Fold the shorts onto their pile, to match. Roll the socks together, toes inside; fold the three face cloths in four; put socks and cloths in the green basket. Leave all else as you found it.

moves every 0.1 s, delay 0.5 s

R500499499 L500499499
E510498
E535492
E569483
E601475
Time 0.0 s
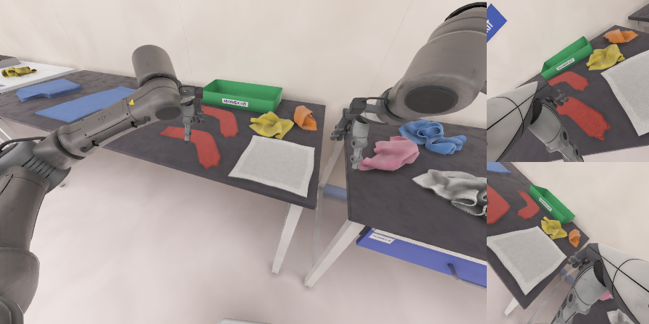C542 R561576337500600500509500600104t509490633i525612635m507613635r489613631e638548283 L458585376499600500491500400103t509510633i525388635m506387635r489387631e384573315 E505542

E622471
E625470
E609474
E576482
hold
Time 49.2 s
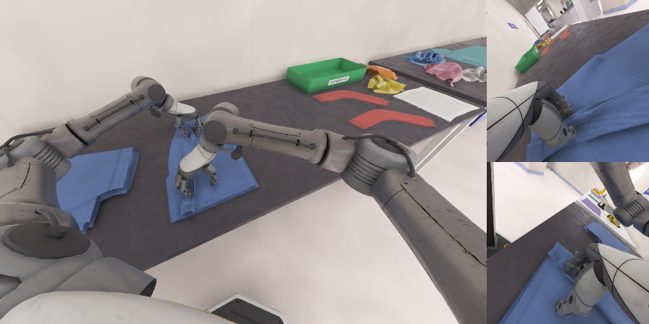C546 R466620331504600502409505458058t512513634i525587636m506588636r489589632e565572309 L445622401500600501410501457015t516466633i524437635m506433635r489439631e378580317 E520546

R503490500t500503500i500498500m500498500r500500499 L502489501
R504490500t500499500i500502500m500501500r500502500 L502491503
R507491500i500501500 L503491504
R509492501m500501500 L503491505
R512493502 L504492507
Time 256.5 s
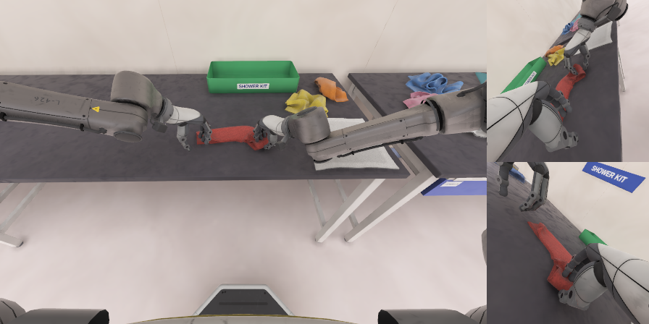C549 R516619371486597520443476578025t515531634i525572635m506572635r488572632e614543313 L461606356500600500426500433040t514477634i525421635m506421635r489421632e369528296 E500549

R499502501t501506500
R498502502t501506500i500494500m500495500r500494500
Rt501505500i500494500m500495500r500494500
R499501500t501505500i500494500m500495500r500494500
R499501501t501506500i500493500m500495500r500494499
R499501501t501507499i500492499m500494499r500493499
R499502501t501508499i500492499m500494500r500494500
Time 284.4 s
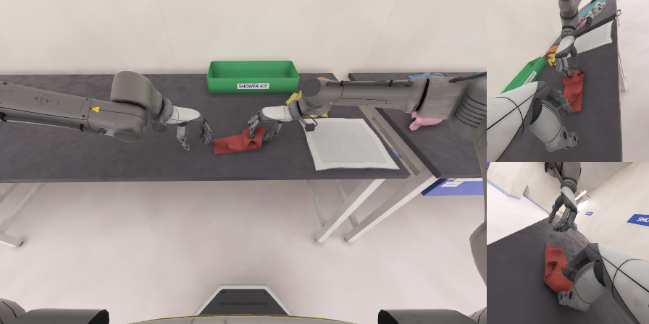C549 R513618378466594506407466515030t515528634i524574635m506574635r488575632e611547316 L461606356500600500426500433040t514477634i525421635m506421635r489421632e369528295 E500549

R497500500t501504500i500496500m500494500r500496500
R497501499t501504500i500496500m500494500r500496500
R497501499t501505500i500495500m500494500r500495500
R497500499t501506500i500495500m500493499
R497501500t501507500i499495500m500493499r500495500
R497501500t501508499i499494500m500493499r500495500
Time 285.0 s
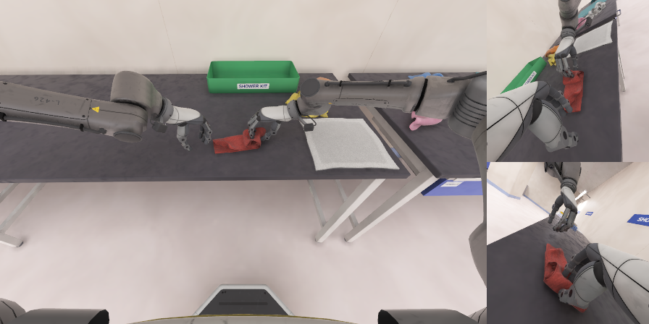C549 R512618378466594506407466515022t515532634i525571635m506569636r488568631e610547317 L461606356500600500426500433040t514477634i525421635m506421635r489421632e369528296 E500549

Rt501503499i499493500m500499499r500495500
Ri500493499r500495500
R499502499i500491499r500494500
Rt501505499i500495499m500499500r500497500
Rt502520494i498489496m500495498
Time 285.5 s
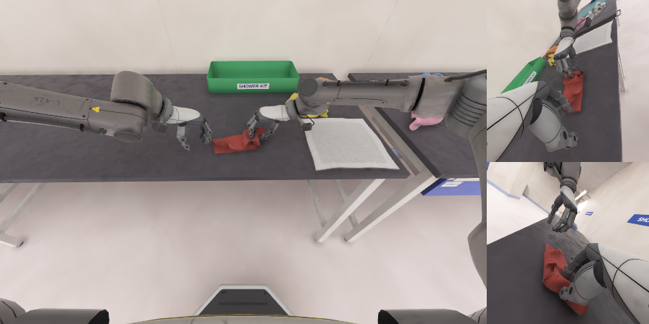C549 R511618378466594506407466515015t516534635i525566636m506564636r488563631e609547317 L461606356500600500426500433040t514477634i525421635m506421635r489421632e369528296 E500549

Rt504535486i496481491m499490496r500498499
Rt506546477i495474487m499487494
Rt506542477
Rt505541478r501491496
Rt505541478m500487494
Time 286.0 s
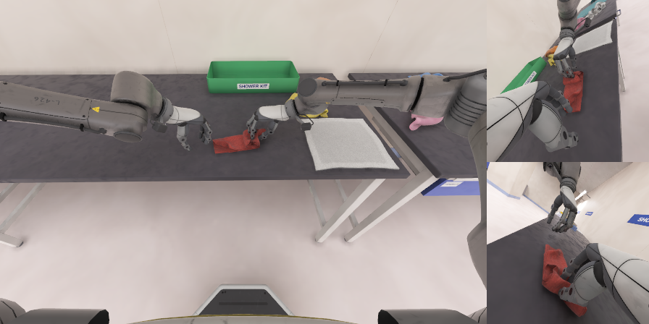C549 R510618379466594506407466515013t516533635i526561637m507563635r488557632e609547317 L461607356500600500426500433040t514477634i525421635m506421635r489421632e369528296 E500549

Rt505541478i496473487
Rt506541478
Rt506542478i496472487m499487494
Rt506542478
R500501499500500499500t506542478
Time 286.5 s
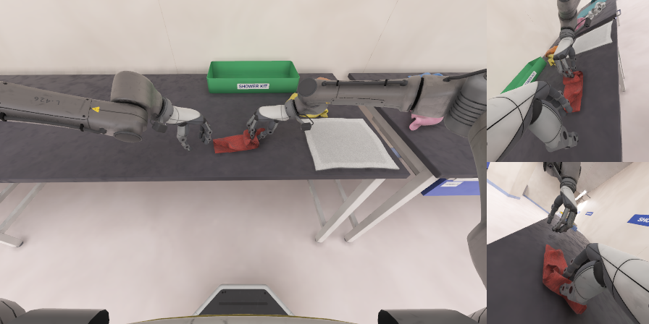C549 R510618379466594506407466515005t517540634i524561636m506561635r489556632e609547318 L461606356500600500426500433040t514477634i525421635m506421635r489421632e369528296 E500549

R504499499500499496500t506542477i495471486m500486494
R508495500499498493500t506542477
R510491501498497489500t506542477
R510489500498496486500t506542477
R506487500498496484500t506543477m498486493
R500486499499495483500t506543477e473470509
R496485499499495482500t506543477e467469510
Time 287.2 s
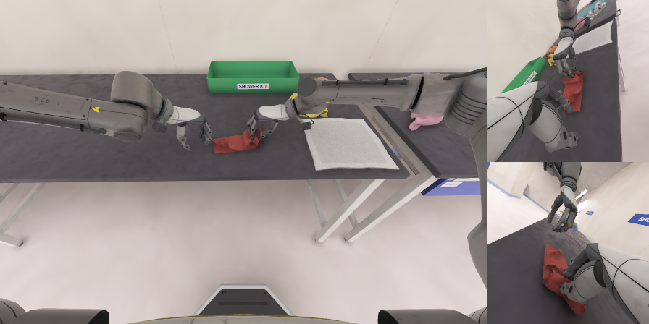C549 R510618379467594506407466515005t517540634i525562637m506561635r489554631e608546318 L461606356500600500426500433040t514477634i525421635m506421635r489421632e369528296 E500549

R493486498499494481500t506543476e463471510
R492487498500494480500t506543476
R491489497500494480500t506543476
R490492497500494481500t506543476
R489495497500494481500t506543476
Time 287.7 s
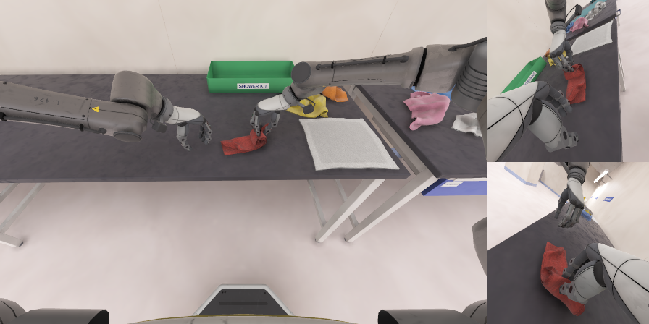C549 R515613379491600501401491509004t517540634i525560636m507560635r489553631e601533320 L461606355500600500426500433040t514477634i525421635m506421635r489421632e369527295 E500549

R489498496502494481500t506543476
R489500495503493481500t506543476e455490505
R488501495503492482500t506543477e454493504
R487502495503493482500t506543477
R486503494503493482500t506543477
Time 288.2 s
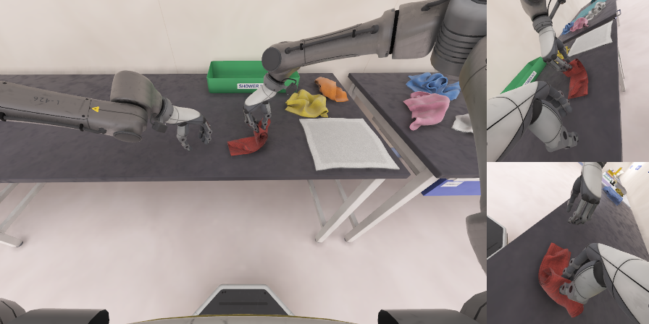C549 R513607378525597501403525498004t517540634i525560636m507560635r489552630e582520324 L461606355500600500426500433040t514477634i525421635m506421635r489421632e369528295 E500549

R486505494503493482500t506543477
R486506494503493483500t506543477
R487506495503493485500t506543477
R490504495502495488500t506543477
R493503496502497492500t506543477e474506498
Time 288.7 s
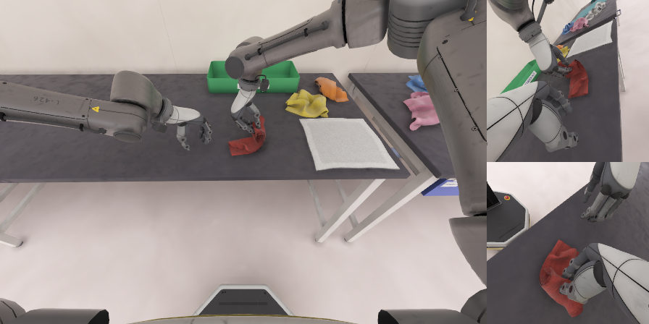C549 R508607377554583509417555489003t517540634i525559636m507560635r489552630e561515325 L461606355500600500426500433040t514477634i525421635m506421635r489421632e369528295 E500549

R497502498501498495500t506543477m499486494
Rt506543477
Rt506543476
Rt506544476i494472487
Rt506544476
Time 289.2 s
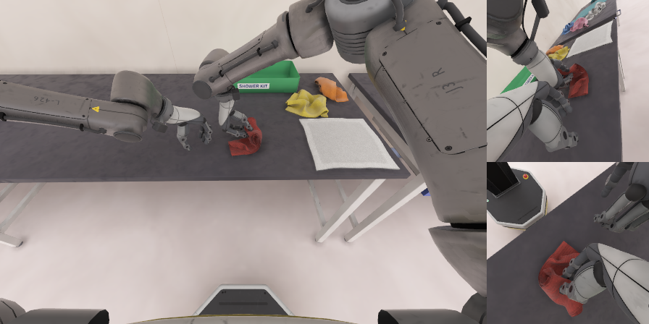C549 R502609375574564520438576483003t517540634i525559636m507560635r489552630e541517325 L461606355500600500426500433040t514477634i525421635m506421635r489421632e370528295 E500549

Rt506544476m497486493
Rt506545476
Rt506545476
Rt506545476
Rt506545476i493472486m499485493
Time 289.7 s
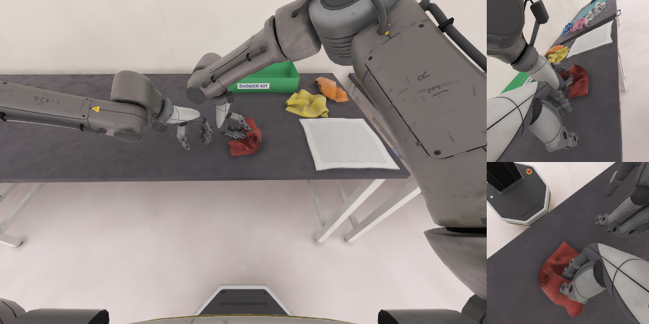C549 R501610375576561522441579483003t517540634i525559636m509559636r489552630e537517324 L461606355500600500426500433040t514477634i525421635m506421635r489421632e370527295 E500549

Rt506545476
Rt506545475
Rt506546475
Rt507546475
R499501497500500501500t507546475
R496503495499500502500t507546475
R494505494499500503500t507546475
R493505494500500503500t507546475
R492505494500499503500t507546475
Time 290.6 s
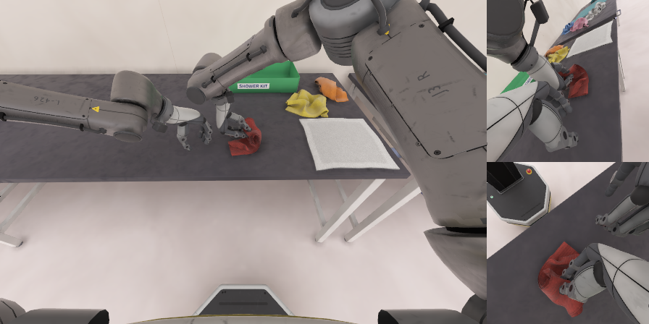C549 R501610375576561522441579483003t517540635i526558637m507559636r489552630e537517324 L461606355500600500426500433040t514477634i525421635m506421635r489421632e370528295 E500549

R492505494499499503500t507546475
R493506494t507546475
R493506494499500502500t507546475
R495504495500500502500t507546475
R498501497t507546475i493471486
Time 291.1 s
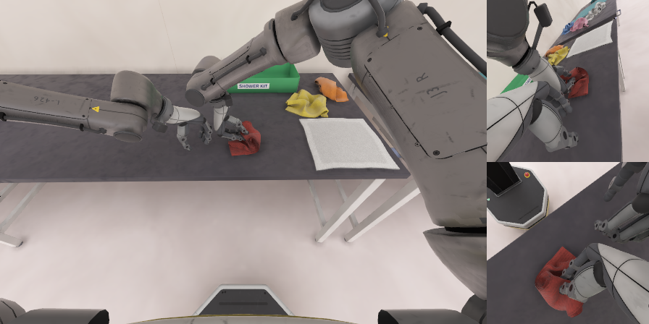C549 R497612373574564521438577483002t517540635i526558637m507559636r489552630e537518325 L461606355500600500426500433040t514477634i525421635m506421635r489421632e370528295 E500549

Rt506546475
Rt507546475
Rt507546475m498484492
R501498499500500501500t505541479i494476488m499488493r500500499
R500497499499500502500t502520491i498492496m500498497r500509501
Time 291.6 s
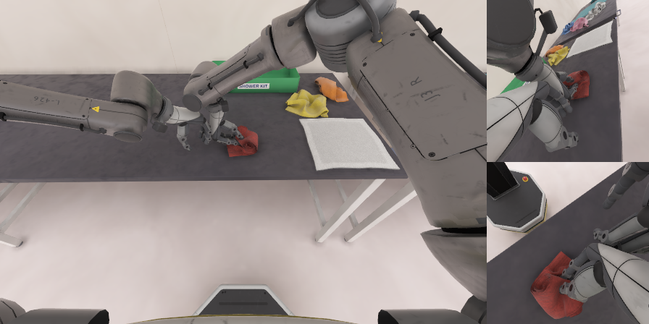C549 R494615370571567521436574481002t517540635i526558637m507559636r489552630e537520325 L461606355500600500426500433040t514477634i525421635m506422635r489421632e370528295 E500549

R500497499499500502500t499497498i499509498m503510499r500516502
R500497499499500503500t498489499i499514499m500512499r500519502
R500497499499500503500t498487500i499514499m500512500
R500497499499500503500t498488500i499510499m500507500
R499497498499500504500t499497500i500502499m500502500
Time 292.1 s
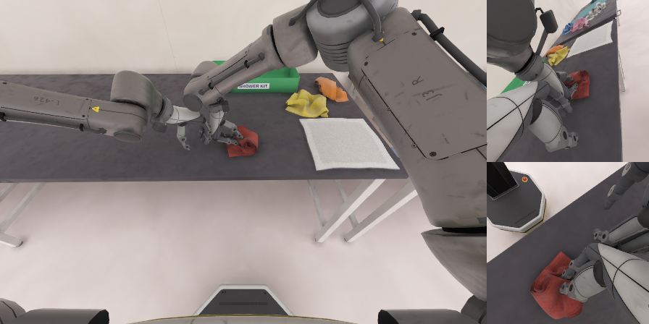C549 R494615371570568521435574481002t517540635i526558637m505559636r489552629e537520325 L461606355500600500426500433040t514477634i525421635m506422635r489421632e370528295 E500549

R495497497499500505500i500498500m500499500
R493496497498500506500t500505500i500500501m501500500r500499500e502502501
R491496496498500507500t501515497i499496499m500497499r500497500 Lm501497501
R489494496499500507500t502524493i499490497m500494498
R488494495499500507500t502522493i499489497 Lm501495501
